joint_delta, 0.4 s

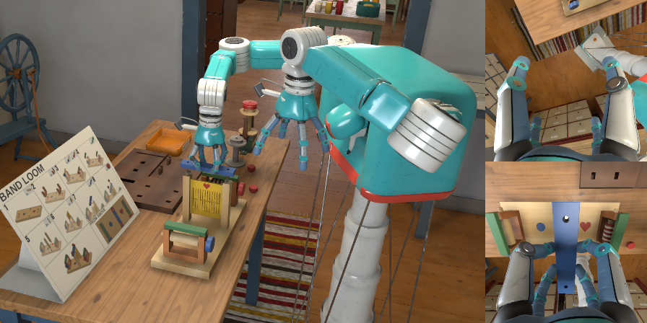R joints 81 34 -74 91 86 -87 -125, 455 -87 212, 1 0 -100, -95 -30 -1, 40, tips 0 -27 122, 26 0 122, 0 26 122, -27 0 122. L joints 94 77 -59 118 -63 103 -23, 349 269 433, 0 0 -100, 0 -100 0, 126, tips 0 73 123, 73 0 123, 0 -73 123, -73 0 123. Torso joints 551. Base. Camera 696 1226 915, -22 -86 -46, -97 22 6

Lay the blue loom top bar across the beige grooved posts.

R495497497496495504499485t500513495i481500492m500480491r520500492 B500500500
